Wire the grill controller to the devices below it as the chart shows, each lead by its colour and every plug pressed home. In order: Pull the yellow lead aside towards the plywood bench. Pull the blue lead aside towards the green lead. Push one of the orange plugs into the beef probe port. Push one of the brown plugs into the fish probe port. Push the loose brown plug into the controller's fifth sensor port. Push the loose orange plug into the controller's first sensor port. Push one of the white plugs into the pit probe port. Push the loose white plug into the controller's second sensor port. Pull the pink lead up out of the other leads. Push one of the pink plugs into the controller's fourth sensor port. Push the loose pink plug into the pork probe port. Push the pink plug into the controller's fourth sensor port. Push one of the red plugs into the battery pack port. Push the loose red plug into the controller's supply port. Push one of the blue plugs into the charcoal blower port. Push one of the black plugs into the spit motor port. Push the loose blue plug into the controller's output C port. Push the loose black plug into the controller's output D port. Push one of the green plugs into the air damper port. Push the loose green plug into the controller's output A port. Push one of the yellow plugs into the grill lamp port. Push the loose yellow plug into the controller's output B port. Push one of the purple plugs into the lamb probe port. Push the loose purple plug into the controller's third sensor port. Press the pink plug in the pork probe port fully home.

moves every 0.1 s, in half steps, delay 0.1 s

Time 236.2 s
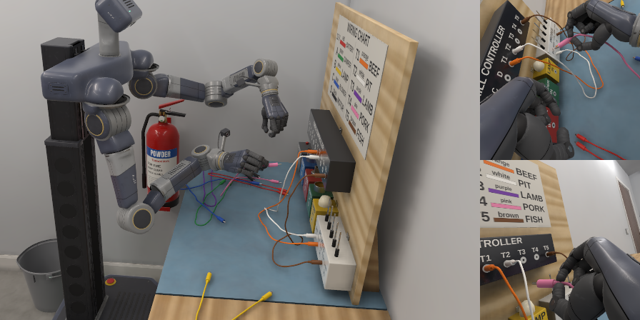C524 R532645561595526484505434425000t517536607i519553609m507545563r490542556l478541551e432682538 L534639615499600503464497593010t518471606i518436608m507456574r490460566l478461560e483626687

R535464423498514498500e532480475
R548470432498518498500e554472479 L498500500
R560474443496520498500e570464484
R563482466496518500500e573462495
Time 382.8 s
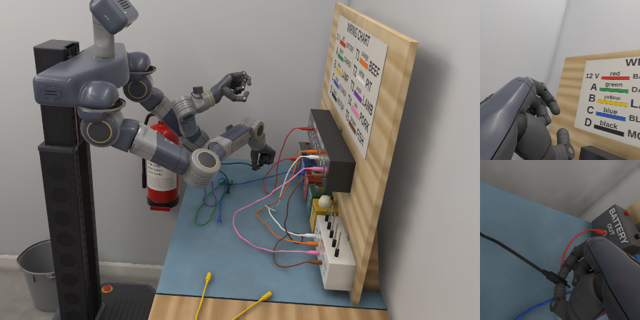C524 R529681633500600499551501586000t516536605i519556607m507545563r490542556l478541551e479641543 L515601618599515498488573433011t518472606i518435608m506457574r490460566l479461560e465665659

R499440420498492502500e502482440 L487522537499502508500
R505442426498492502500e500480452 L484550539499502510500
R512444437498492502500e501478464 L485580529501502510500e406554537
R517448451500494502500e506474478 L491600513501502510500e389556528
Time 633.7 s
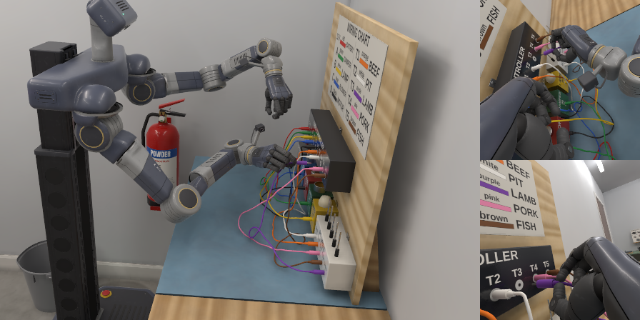C524 R553636551589525462488432428000t517536606i519552609m506545563r490543556l478542551e468659525 L535619615499600503465497593010t518471606i518435608m506457574r490460566l479461560e478607680

R516498496500500500500 L498468562e486480519
L500476546e491484511
L500486524
hold
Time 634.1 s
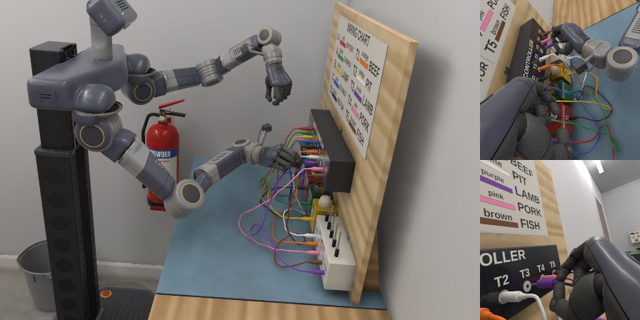C524 R555636550589525462488432428000t517536606i519552609m506545563r490543556l478542551e469657526 L535614625499600503465497593010t518471606i518435608m506457574r490460566l479461560e476604683

R498500498
hold
hold
hold
L496498496
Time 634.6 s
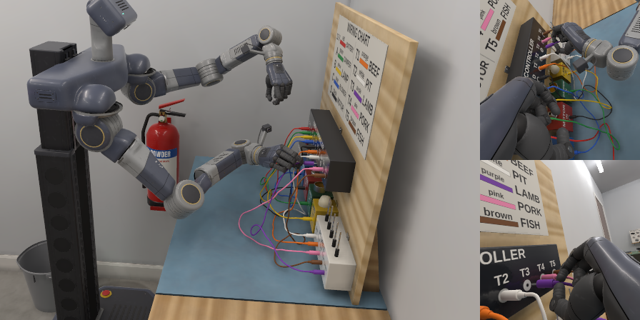C524 R555636550589525462488432428000t517536606i519552609m506545563r490543556l478542551e469657526 L536614626498600503465497593010t518471606i518435608m506457574r490460566l479461560e476604683

hold
L496498496
hold
hold
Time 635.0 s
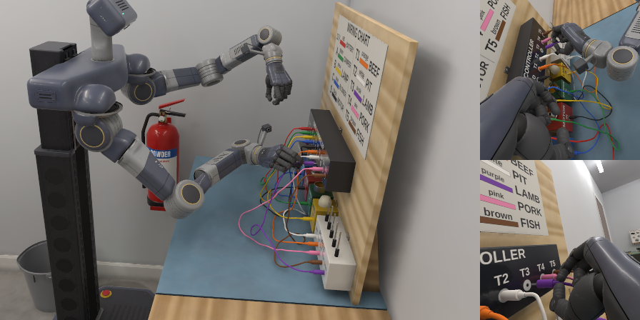C524 R555636550589525462488432428000t517536606i519552609m506545563r490543556l478542551e469657526 L535614625499600503465497593010t518471606i518435608m506457574r490460566l479461560e476604683

hold
R500498500
R504498502
R506500503
R508500499
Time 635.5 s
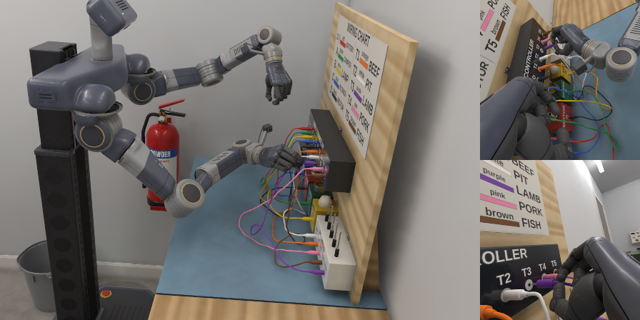C524 R556636551589525462488432428000t517536606i519552609m506545563r490543556l478542551e469657527 L535614625499600503465497593010t518471606i518435608m506457574r490460566l479461560e476604683

R508498497
hold
R500498498
R502496498
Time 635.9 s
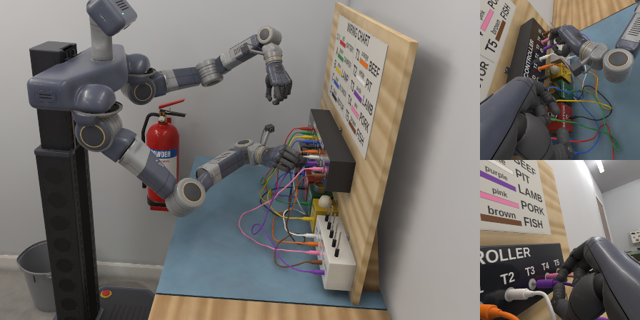C524 R557636551589525462488432428000t517536606i519552609m506545563r490543556l478542551e470657527 L535614625499600503465497593010t518471606i518435608m506457574r490460566l479461560e476604683

R504496498
R506498499
R508498497
R508498497
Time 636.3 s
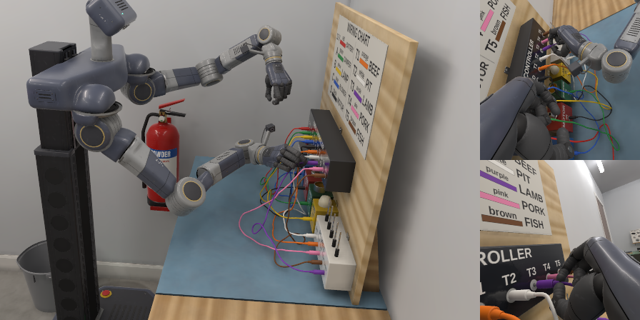C524 R558636551589525462488432428000t517537606i519553609m506545563r490543556l478542551e470656528 L535614625499600503465497593010t518471606i518435608m506457574r490460566l479461560e476604683

R508500497
hold
hold
hold
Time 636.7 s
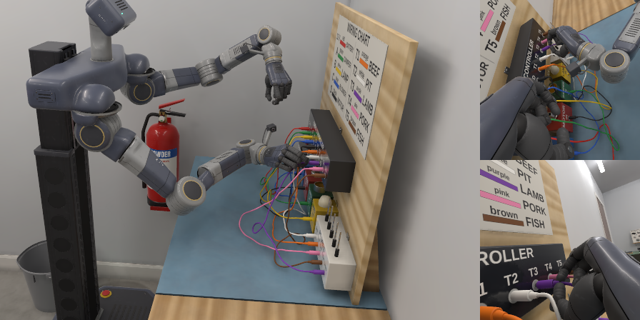C524 R559636551589525462488432428000t517537606i519553609m506545563r490543556l478542551e470656528 L535614625499600503465497593010t518471606i518435608m506457574r490460566l479461560e476604683

R510500497
R514500497
R518502498
R522502496
R524502496
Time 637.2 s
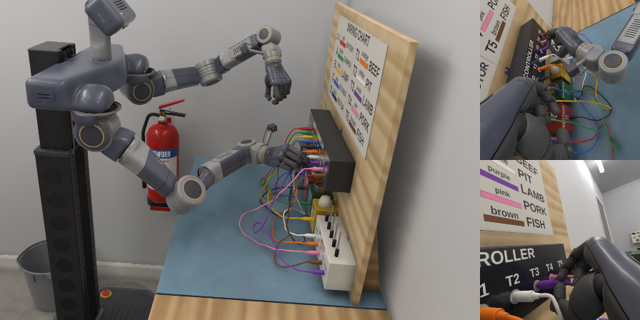C524 R560635551589524462488432428000t516537606i519553609m506545563r490543556l478542551e471655529 L535614625499600503465497593010t518471606i518435608m506457574r490460566l479461560e476604683

R524502496
hold
hold
hold
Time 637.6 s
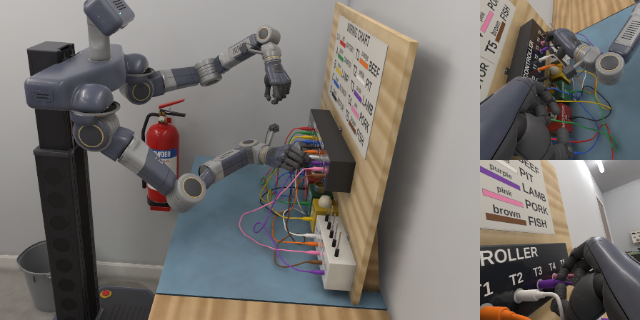C524 R561636551589524462488432428000t516537605i519553608m506545563r490543556l478542551e471655530 L534614625499600503465497593010t518471606i518435608m506457574r490460566l479461560e476604683

R511500495t504515493i504484490m500500501r500500501 L487496507
R501500494t502506497i501494495m500499505r500499502l501498502 L466490517
R498500496t502497501i500507499m500499510r500499505l501498505 L447484525
R498500496t502493503i499511500m500500507r500498505l501498507 L435478530
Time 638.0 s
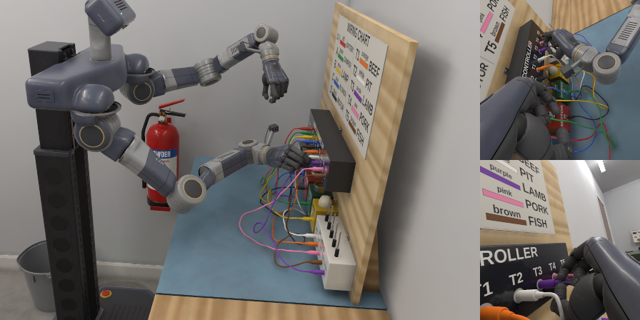C524 R561636551590525463488432427000t516537605i519553608m506544564r490543557l478541551e471655529 L531613627499600503465497593010t518471606i518435608m506457574r490460566l479461560e474604685

Rt501491504i498512501m500500505l500499506 L431474530e466500537
R494496497t501492501i499506500m500500504r500500502 L435476528e465496535
R487490505t500495499m500500505r500500502e504494500 L448482521
R476486516500498500500i500499500m500501505r500500502e504496500 L462488515
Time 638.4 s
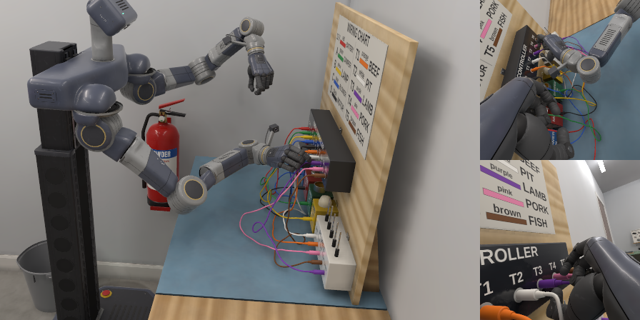C524 R561636551589525462488432428011t518528608i517565608m506543572r490541562l479539559e471656529 L518608634499600503464497593010t518471606i518435608m506457574r490460566l479461560e466605694

R459480530500492502500t500501499r500500502e496504498 L479492506
R440480543499484506500t500503500m500501500r500500502e489514493
R417482551499478508500m500500499e475530492
R397490549499474508500t500502500r500499501e456554496
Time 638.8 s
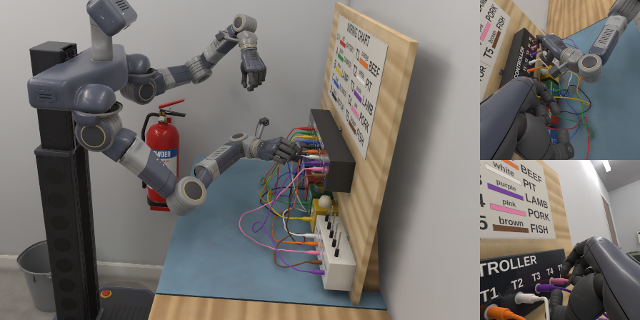C524 R553632558591527468494432427011t518528606i517565608m506544576r490541565l479539559e470657528 L513607636499600503465497593010t518471606i518435608m506457574r490460566l479461560e463605697

R386500534499474508500e432572496
R380510513499478506500t500499500i500501500m500500499e419572488
R378518491500482504500e397574484
R384524477498484504500
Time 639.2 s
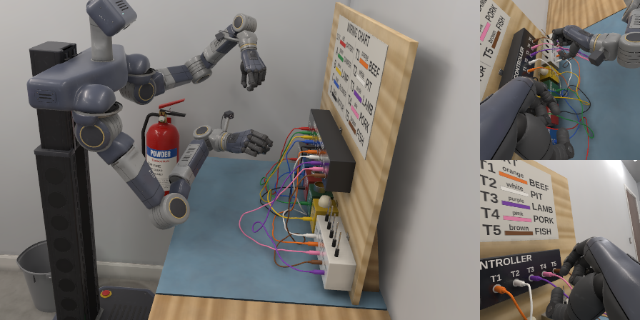C524 R529632567594532486513432428010t518529606i518565608m506544575r490540566l479539559e456670526 L513606636498600503465497593010t518471606i518435608m506457574r490460566l479461560e464605697

R404524473498488504500e392550474
R424520473500492502500e404534475
R434518474500494502500e397528482
R444514477500494502500e424514475
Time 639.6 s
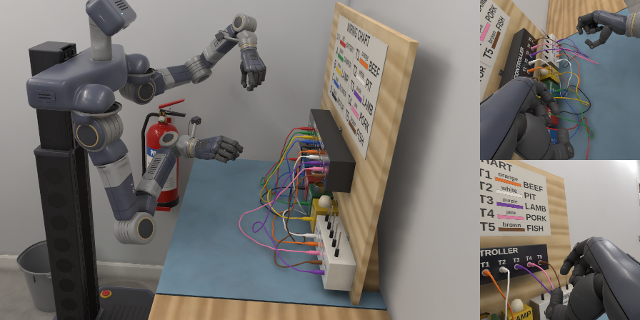C524 R508637562594535495522431431011t518528607i518566608m506544574r490540566l479539559e432682522 L513606636499600503465497593010t518471606i518435608m506457574r490460566l479461560e464605696

R452512477e478494452
R466512481500498500500e507486448
R485508491500498502500
R496502498
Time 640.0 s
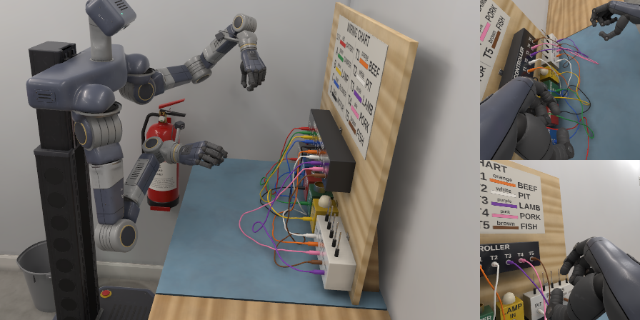C524 R497640558593536498524431431011t518528607i518566608m506544574r490540566l479539559e424682513 L513607636498600503465497593010t518471606i518435608m506457574r490460566l479461560e464605696

hold
hold
hold
hold
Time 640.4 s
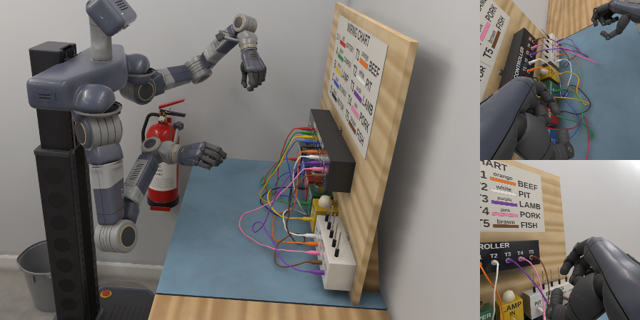C524 R497640558593537498526432432011t518528607i518566608m506544574r490540566l479539559e424682513 L513607636498600503465497593010t518471606i518435608m506457574r490460566l479461560e464605696

R498500496
hold
hold
hold
R496502474502502498500
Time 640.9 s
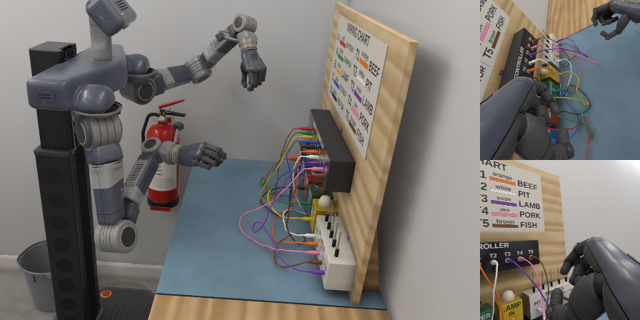C524 R497640557593537498526432432011t518528607i518566608m506544574r490540566l479539559e424682512 L513607636499600503465497593010t518471606i518435608m506457574r490460566l479461560e464605696

R497508445504506498500
R501514422504508498500
R509520406506510501500
R524530398508514501500
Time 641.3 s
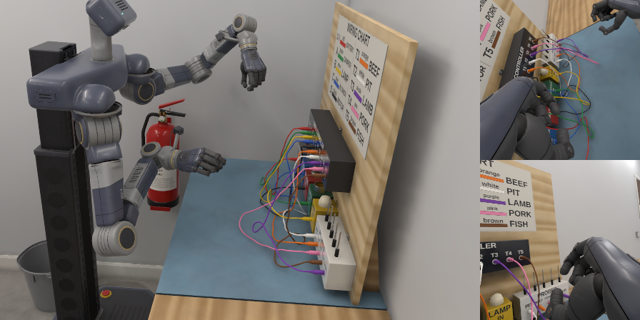C524 R497642547593535496522433429011t518528607i518566608m506544574r490540566l479539559e426676500 L513607636498600503465497593010t518471606i518435608m506457574r490460566l479461560e464605696

R538538399508518499500
R553548410510520499500
R567554424510520499500e486502499
R580558439510520499500e510518523
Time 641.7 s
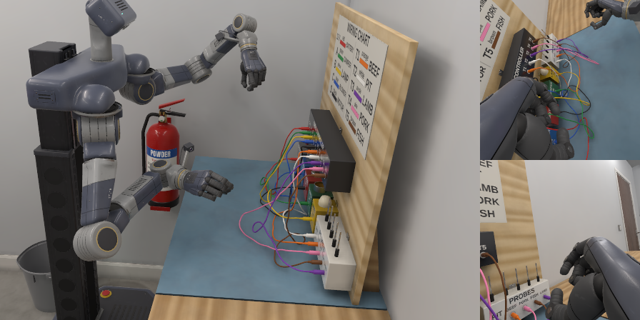C524 R506651525593535487513438423011t518528607i518566608m506544574r490540566l479539559e419668486 L513606636499600503465497593010t518471606i518435608m506457574r490460566l479461560e464605696

R587560452510522499500e530530543
R594562467512522497500e551530557
R597564477512522497500e571520559
R596566485512522499500e588504552
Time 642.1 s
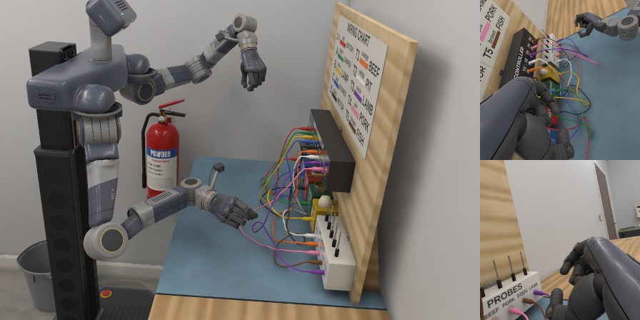C524 R525664513590535475499444417011t518528607i518566608m506544574r490540566l479539559e425673494 L513606636499600503465497593010t518471606i518435608m506457574r490460566l479461560e464605696

R593566489510518499500e592490547
R585558492506510501500e579482535
R571550491e562480528
R551536491
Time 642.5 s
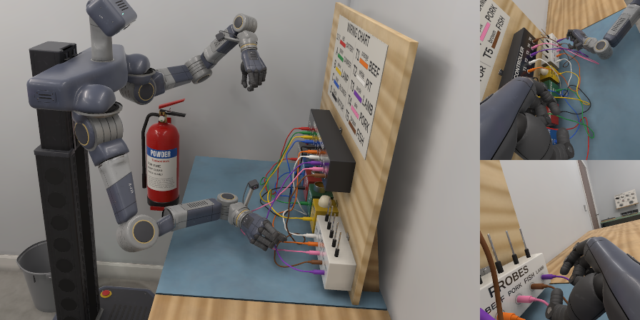C524 R546677509587536466487450414011t518528607i518566608m506544574r490540566l479539559e443671503 L513607636499600503465497593010t518471606i518435608m506457574r490460566l479461560e464605696

R535526491
R516514497
R504504500
hold
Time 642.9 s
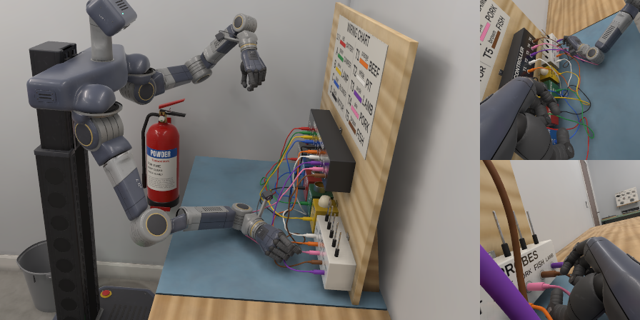C524 R554683506587536466487450414011t518528607i518566608m506544574r490540566l479539559e449669506 L513607636499600503465497593010t518471606i518435608m506457574r490460566l479461560e463605697

R498500502500500500500
hold
hold
hold
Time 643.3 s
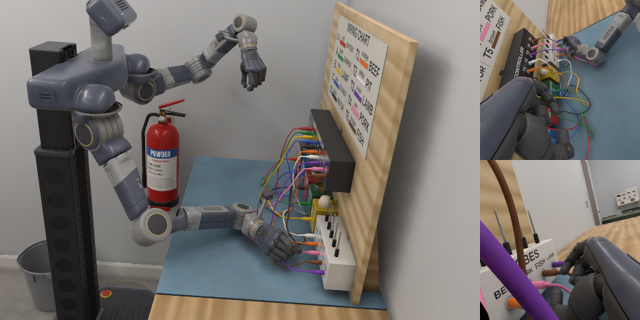C524 R554684507587537466487450414011t518528607i518566608m506544574r490540566l479539559e449669506 L513607636499600503465497593010t518471606i518435608m506457574r490460566l479461560e464605697

hold
hold
R502500498
R508500499
R512500499
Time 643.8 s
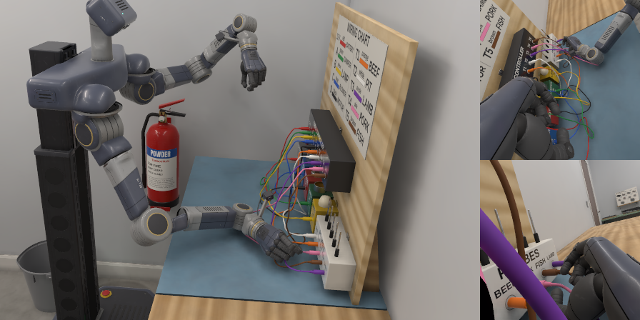C524 R555684507587537466487450414011t518528607i518566608m506544574r490540566l479539559e450668506 L513606636499600503465497593010t518471606i518435608m506457574r490460566l479461560e464605697

R512502499
R512502497
R510500497
hold
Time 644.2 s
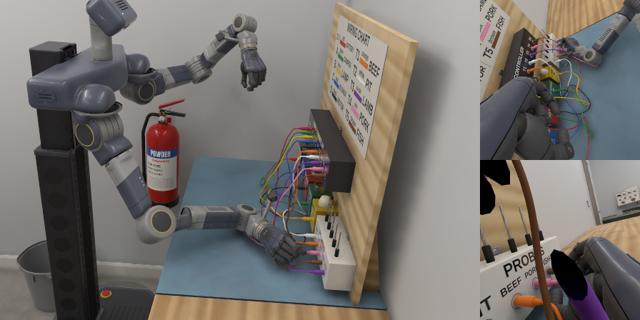C524 R558684506587537466487450414011t518528607i518566608m506544574r490540566l479539559e452667508 L513607636499600503465497593010t518471606i518435608m506457574r490460566l479461560e464605696

hold
Rt500504500i501496500
Rt500505500i501495500
Ri500495500
Ri500495500
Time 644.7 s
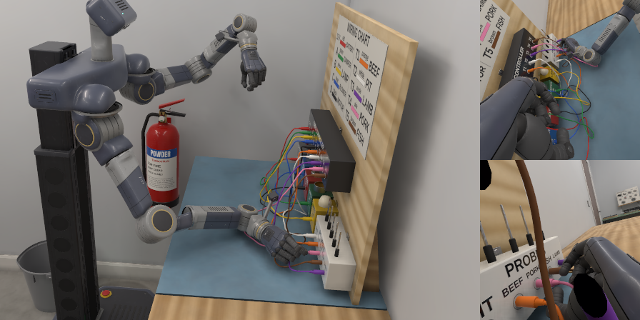C524 R558684506587537466487450414007t518531607i518562608m506544574r490540566l479539559e452667508 L513606636499600503465497593010t518471606i518435608m506457574r490460566l479461560e464605696

Rt500502500i500495500
Rt500502500i501495500
Rt500503500i501495500
Rt500503500i501495500
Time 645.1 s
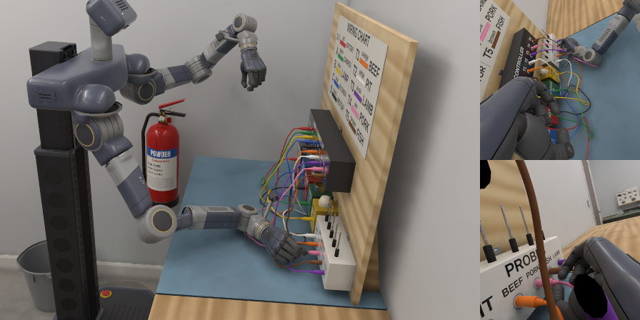C524 R558684506587537466487450414001t518534607i519557608m506544574r490540566l479539559e452667508 L513607636499600503465497593010t518471606i518435608m506457574r490460566l479461560e464605696

Rt500503500i500495499
Rt500503500i500500499
R500500500t500502498i500496498
Rt500503497i501494497m500500499r500500499l500501499
Rm500500498r500500498l500501498
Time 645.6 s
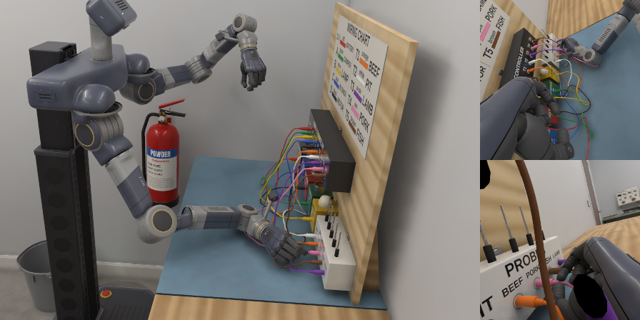C524 R558684506587537466487450414000t517537607i519554608m506544574r490540566l479539559e452667508 L513606636499600503465497593010t518471606i518435608m506457574r490460566l479461560e464605696

Rt500504498m500500497
Rt501505498i501494497r500501498l501500498
Rt501506497m500500497r500501498
Ri502493496r500501498
Rt501507497r500500498l500500499
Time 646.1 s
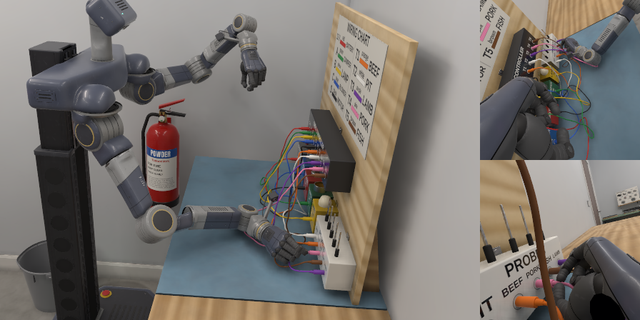C524 R559684506587537466487450414000t518536606i519552608m506544570r490541563l479540556e452667508 L513606636499600503465497593010t518471606i518435608m506457574r490460566l479461560e464605696

Rt501508496i501492495m500500498
R506500501i499491495l500501499
R512500501t501509495i500491494r500501499l500501499
R516498501t501510495m500500499
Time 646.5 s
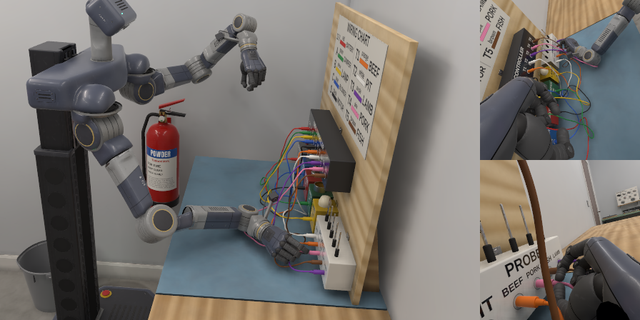C524 R559685506587537466487450414000t517536606i522552608m506544568r490541561l479540555e453667508 L513606636499600503465497593010t518471606i518435608m506457574r490460566l479461560e464605696

R518500502i500489493m500500499r500501498l500500499
R516500499t503511495m500500499
hold
Rt503512495i502487492m500500499l500500499
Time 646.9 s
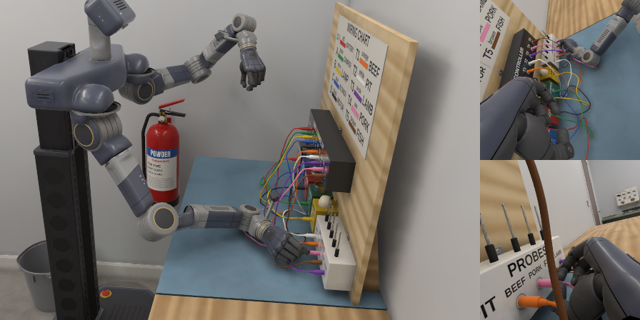C524 R560684506586536466487450414000t516537605i520554608m506544567r490542559l478540554e454667509 L513606636499600503465497593010t518471606i518435608m506457574r490460566l479461560e464605696

hold
R512500501i502486492m500500499r499500499
R502500500t503508497i502492495m500499501r500500501l501500501e505496494
R494500499t502499500i500502498m500499505r500500502l501499504
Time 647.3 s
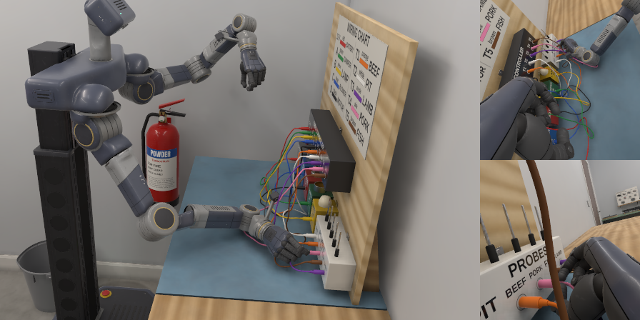C524 R560684506587536466487450414000t516537605i519554608m506544566r490542559l478540553e454666508 L513607636499600503465497593010t518471606i518435608m506457574r490460566l479461560e464605696

R494500499t502493501i499510499m500500506r500498507l500499503
Rt501492502i498511500m500500507
Rt500492502i498509501m500500506l500500502
R494496499t500494501m500500505
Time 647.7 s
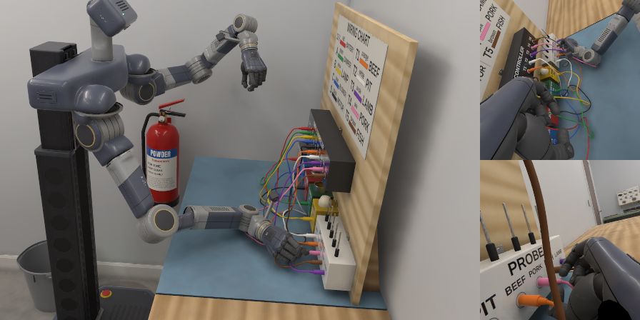C524 R559685507587537466488450414008t517531606i518564608m506544573r490540565l478539556e453667507 L513607636498600503465497593010t518471606i518435608m506457574r490460566l479461560e464605696

R486496501t500495500
R472492503l500500502
R453482508t500499500m500500499
R435470512t500502500e456518480
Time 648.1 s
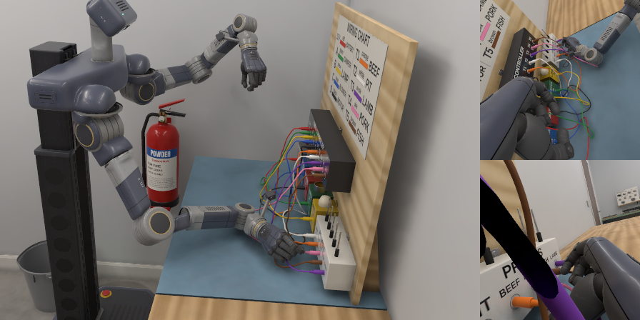C524 R553683508587537466488450414014t517525607i517566608m507544576r490540566l478539559e448669506 L514607636498600503465497593010t518471606i518435608m506457574r490460566l479461560e464605696

R418458513t500503500m500500498e444520477
R407450509500500500500e434524480
R401444503e425524483
R400442497e425520485
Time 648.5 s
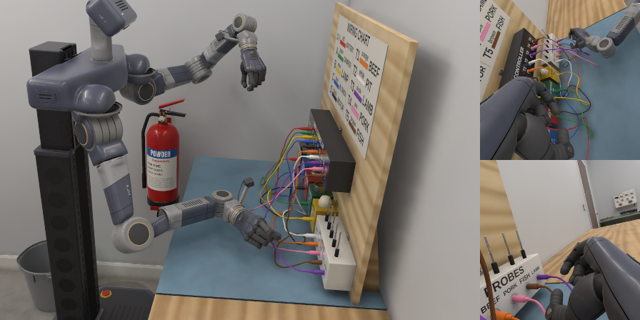C524 R537674510587537467488450414012t518528607i517566608m507544574r490540566l478539560e438673502 L513606636498600503465497593010t518471606i518435608m506457574r490460566l479461560e464605696

R400440493e427512483
R398440491e432504480
R399440487e438494470
R401442485e443486465
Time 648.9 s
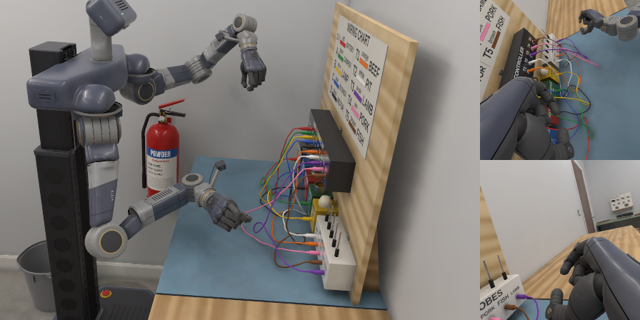C524 R515661509587537467488450414012t518528607i517566608m507544574r490540566l478539560e421676498 L513607636498600503465497593010t518471606i518435608m506457574r490460566l479461560e464605696

R407446483e440488476
R415448484e448486477
R431458486
R449470489
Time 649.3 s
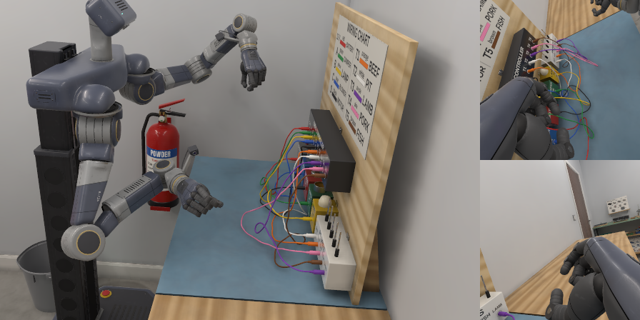C524 R495649506587537467488450414012t518528607i517566608m507544574r490540566l478539560e409673492 L513606636498600503465497593010t518471606i518435608m506457574r490460566l479461560e464605696

R472484493
R490494497
hold
hold
hold
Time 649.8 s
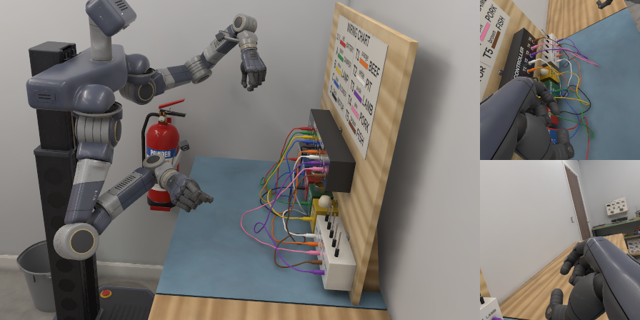C524 R491646505587537466488450414012t518528607i517566608m507544574r490540566l478539560e406670488 L513607636498600503465497593010t518471606i518435608m506457574r490460566l479461560e464605696

hold
hold
R498500502
hold
hold
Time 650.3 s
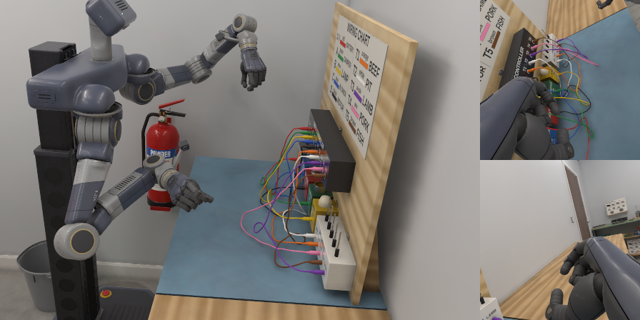C524 R491646505587537466488450414012t518528607i517566608m507544574r490540566l478539560e406670488 L513606636499600503465497593010t518471606i518435608m506457574r490460566l479461560e464605696

hold
hold
hold
hold
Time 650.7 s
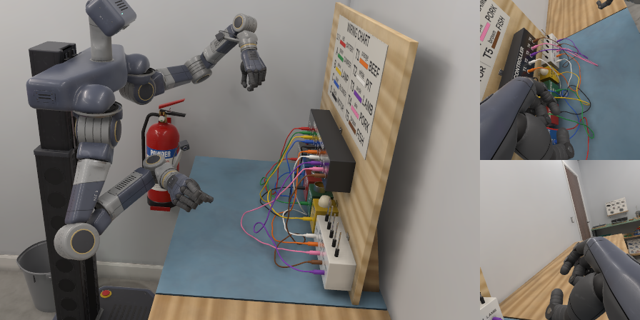C524 R491646505587537466488450414012t518528607i517566608m507544574r490540566l478539560e406670488 L513606636499600503465497593010t518471606i518435608m506457574r490460566l479461560e464605696

hold
hold
hold
hold
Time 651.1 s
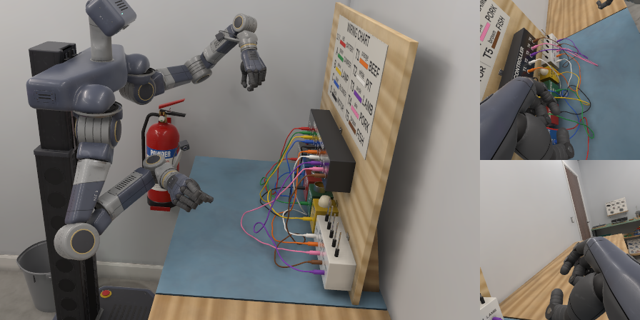C524 R491646505587537466488450414012t518528607i517566608m507544574r490540566l478539560e406670488 L513607636499600503465497593010t518471606i518435608m506457574r490460566l479461560e464605696

done
